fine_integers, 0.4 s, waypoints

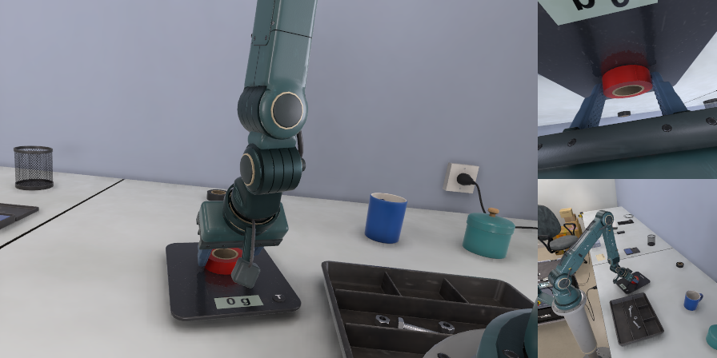R 429 -167 37, 58 -27 -77, 42 91 0, 61. Camera 48 166 273, 67 -72 -21, -71 -69 11
42909,-16684,3709,5299,23954,-1909,6090

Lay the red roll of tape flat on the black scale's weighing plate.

42907,-16689,3608,5301,23957,-1912,8990
